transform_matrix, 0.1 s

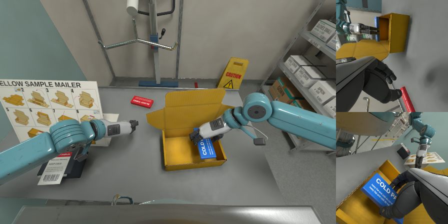R 344 -144 972, 8 0 -100, -9 100 0, 53, tips 15 13 124, 21 81 126, 4 82 125. L 412 175 985, 70 9 -70, -7 100 6, 26, tips 15 -26 124, 21 -67 125, 4 -67 125. Base. Head 0 52. Camera 114 0 1452, 61 0 -79, 0 -100 0
right matrix: -0.993 -0.092 0.080 0.344 -0.092 0.996 0.003 -0.144 -0.080 -0.005 -0.997 0.972; gripper: 0.053; thumb: 0.015 0.013 0.124; index: 0.021 0.081 0.126; middle: 0.004 0.082 0.125
left matrix: -0.706 -0.068 0.705 0.412 -0.002 0.996 0.094 0.175 -0.708 0.065 -0.703 0.985; gripper: 0.026; thumb: 0.015 -0.026 0.124; index: 0.021 -0.067 0.125; middle: 0.004 -0.067 0.125
base: 0.000 0.000 0.000
head: -0.001 0.909

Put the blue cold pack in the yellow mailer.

right matrix: -0.992 -0.090 0.086 0.344 -0.090 0.996 0.005 -0.144 -0.086 -0.003 -0.996 0.973; gripper: 0.038; thumb: 0.016 0.026 0.123; index: 0.021 0.072 0.125; middle: 0.004 0.077 0.124
left matrix: -0.707 -0.068 0.704 0.413 -0.002 0.996 0.094 0.175 -0.708 0.065 -0.704 0.984; index: 0.021 -0.066 0.125; middle: 0.005 -0.066 0.125
